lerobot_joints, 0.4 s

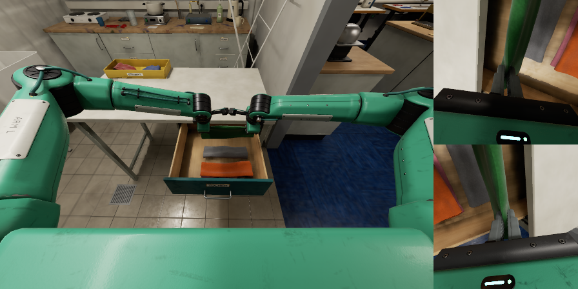R joints 91 38 -105 109 -120 70 -11, 625 -151 886, 43 0 -90, 90 -1 43, 8. L joints 95 24 -110 102 65 -68 -4, 630 52 883, 42 -1 -91, -91 1 -42, 6. Torso joints 601. Base. Head 0 52. Camera 131 -1 1385, 62 0 -79, 0 -100 0
{"right_j1.pos": 91.4, "right_j2.pos": 38.4, "right_j3.pos": -104.8, "right_j4.pos": 109.2, "right_j5.pos": -119.5, "right_j6.pos": 69.9, "right_j7.pos": -10.9, "right_grip.pos": 7, "left_j1.pos": 95.4, "left_j2.pos": 23.7, "left_j3.pos": -109.7, "left_j4.pos": 102.2, "left_j5.pos": 64.9, "left_j6.pos": -67.9, "left_j7.pos": -3.8, "left_grip.pos": 6, "t1.pos": 600.6, "forward.pos": 0.0, "left.pos": 0.0, "turn_left.pos": 0.0, "pan.pos": -0.1, "tilt.pos": 51.6}

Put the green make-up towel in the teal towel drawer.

{"right_j1.pos": 87.0, "right_j2.pos": 37.4, "right_j3.pos": -106.6, "right_j4.pos": 107.2, "right_j5.pos": -127.3, "right_j6.pos": 66.6, "right_j7.pos": -8.0, "right_grip.pos": 4, "left_j1.pos": 91.3, "left_j2.pos": 22.6, "left_j3.pos": -111.9, "left_j4.pos": 100.2, "left_j5.pos": 57.5, "left_j6.pos": -65.3, "left_j7.pos": -0.8, "left_grip.pos": 4, "t1.pos": 600.3, "forward.pos": 0.0, "left.pos": 0.0, "turn_left.pos": 0.0, "pan.pos": 0.0, "tilt.pos": 51.6}
